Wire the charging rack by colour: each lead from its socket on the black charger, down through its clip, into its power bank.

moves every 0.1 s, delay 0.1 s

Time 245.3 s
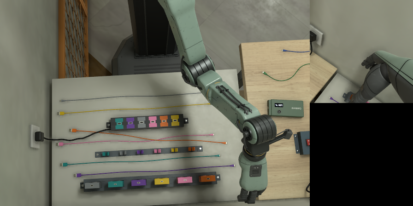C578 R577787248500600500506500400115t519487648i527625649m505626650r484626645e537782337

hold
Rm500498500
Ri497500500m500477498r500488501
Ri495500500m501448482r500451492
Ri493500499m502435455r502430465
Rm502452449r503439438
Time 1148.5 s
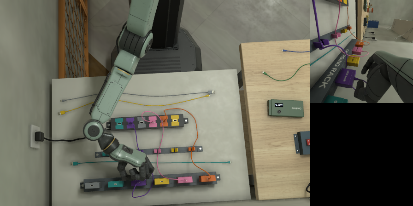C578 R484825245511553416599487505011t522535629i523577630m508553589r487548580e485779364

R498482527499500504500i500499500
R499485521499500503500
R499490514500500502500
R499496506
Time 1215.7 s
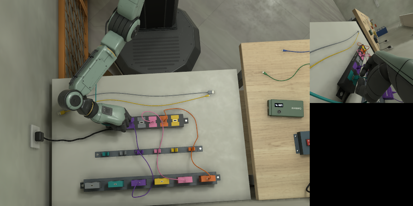C578 R464843296512592462599490506000t522543629i525567631m507552589r487548580e472799384

Rt500504500
Rt500504500
Rt500504500
Rt500504500
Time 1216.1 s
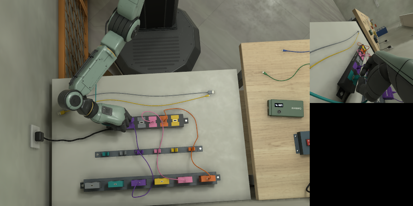C578 R464843296512592462599490506000t522547629i525569631m507553590r487548580e472799384

Rt500504500
Rt501503498i501495498
Rt502508495i502490495m501500496r500500497
Rt503513492i503485492r500500496
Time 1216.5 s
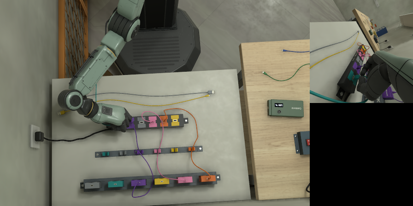C578 R464843296512592462599490506000t522549629i525570631m507553590r487548580e472799384

Ri503484491
Rm500500496r500500497
Rm500500496r500500497
Rt502513492r500500497
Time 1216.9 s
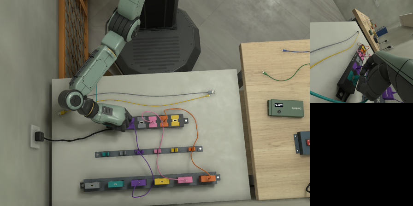C578 R464843296512592462599490506000t522550628i525566630m508553584r487549574e472799385

R500501500m500500496r500501497
R500502501r500501497
R499504501500500499500m500500496r500501497
R499505502500500498500
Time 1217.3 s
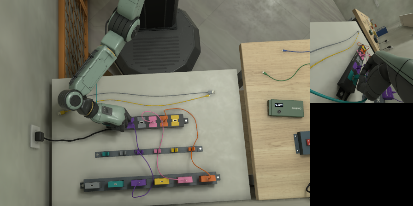C578 R464843296512592462599489506000t522550628i525567630m508553580r487550571e471798385

R499507502500500497500m500500497r500501497
R500509501501500496500
R500510501501500496500m500501498r500501498
R500512501501500496500
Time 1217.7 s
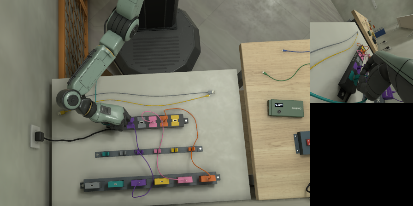C578 R464844297517591461599484506000t522550627i525567630m508553577r487551568e470798384

R500513501501500496500
R500513501501500496500
hold
hold
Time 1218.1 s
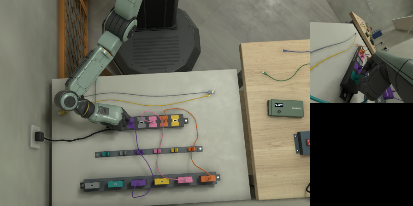C578 R464845297521590462598479506000t522550627i525567629m508554576r487551567e469797383

hold
R501508500t503512494r500501500
R501506500t502509495i502489495m500500502r500500502
R501504500t501498499i500498498m500499506r500499506
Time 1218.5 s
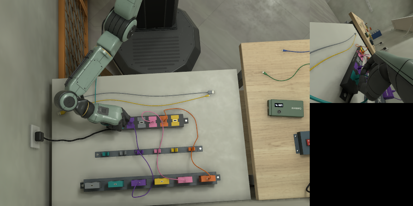C578 R464845297521590462598479506000t522550627i525567630m508554576r487551568e469797383

R500503500t501488501i499507500m500498510
R500502501t501486502i499510501m500499507r500497509
R500500502t500485504i498510502m500500505r500498508
R500499504t500489502i499505501m499501508
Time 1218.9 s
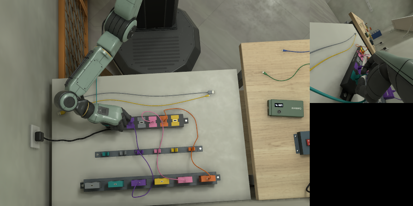C578 R464845297521590462598479506009t522536629i523577630m508552585r487548579e469797384

R500497506t500493501i500501500m499501509
R501493512m499501509
R501489519i500499500
R499488528500502501500t500501500m500501503
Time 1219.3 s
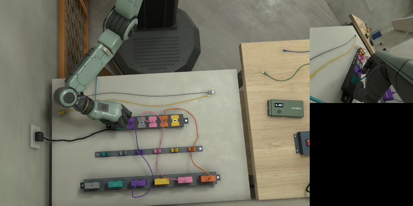C578 R464842302521590462598479506015t523531629i524578630m507553594r487548580e470800388

R496488535500504501500t500504499m500500499
R492495542499508503500t500504499m500499498
R488503546499512505500m500499497
R486509551500516506500t500502500m500499497
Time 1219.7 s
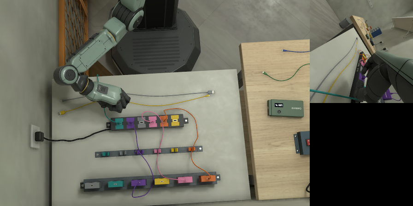C578 R460840320512590459599485494010t523535629i523577631m507552592r487548580e477810405

R485511554501518507500m500500498
R488511556502519508500m500501498
R490512557504519508500
R492515556507518508500
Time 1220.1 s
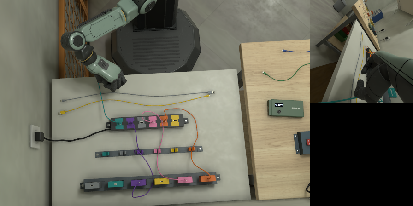C578 R453846348487592462593498463009t523536629i523577631m508553589r487548580e492817426

R492519553510518508500
R492526548514517507500
R493533544517516505500
R493541538519515505500
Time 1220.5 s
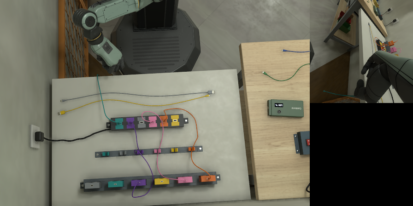C578 R450858370472595488580516442009t523536629i523577631m508553589r487548580e505818437

R494547532520513505500
R495549525520512505500
R497548519519511505500
R498538512515509505500
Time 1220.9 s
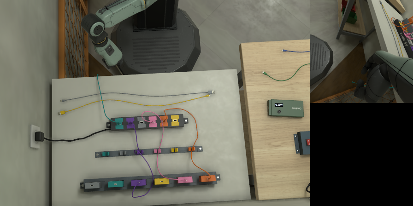C578 R448877381467593517569536437009t523536629i523577631m508553589r487548580e509818440

R499525506509506504500
R500512503504502502500
hold
hold
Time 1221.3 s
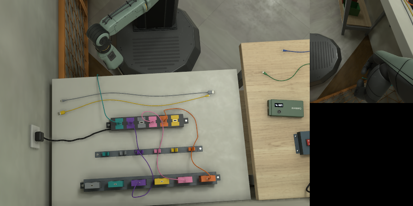C578 R447884383465590527564544437009t523536629i523577631m508553589r487548580e508818440

hold
R500501500
R500504500e500503500
R500510500e500510500
R500516500e500517500
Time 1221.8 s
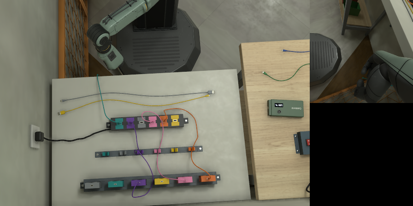C578 R447886383465590527564544437009t523536629i523577631m508553589r487548580e508820440

R500522500e500520500
R500525500e500520500
R500522500e500520500
R500521500e500520500
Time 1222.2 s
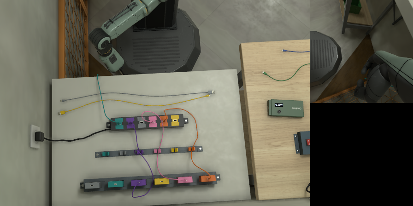C578 R447896383465590527564544437009t523536629i523577631m508553589r487548580e508829440

R500520500e500520500
R500519500e500520500
R500519500e500520500
R500519500e500520500
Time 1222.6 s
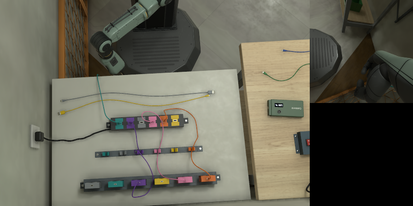C578 R447906383465590527564544437009t523536629i523577631m508553589r487548580e508838440

R500520500e500520500
R500519500e500520500
R500514500e500520500
R501507500e500514500
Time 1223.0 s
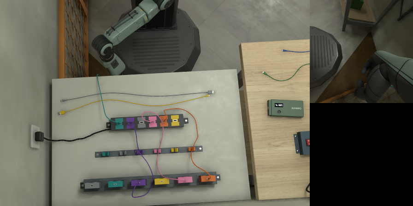C578 R447913383465590527564544437009t523536629i523577631m508553589r487548580e508847440

hold
R500501500
hold
hold
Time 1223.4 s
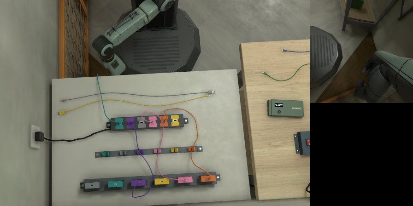C578 R447914383465590527564544437009t523536629i523577631m508553589r487548580e508848440

R500501500501501501500
R501508500503503503500
R502518500505505505500
R504531498506508510500
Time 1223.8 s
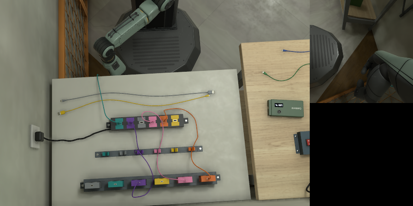C578 R448919383462586534557551436009t523536629i523577631m508553589r487548580e508848441

R506540494507511515500
R509538489504511518500
R510532484500510519500
R511526481497510518500
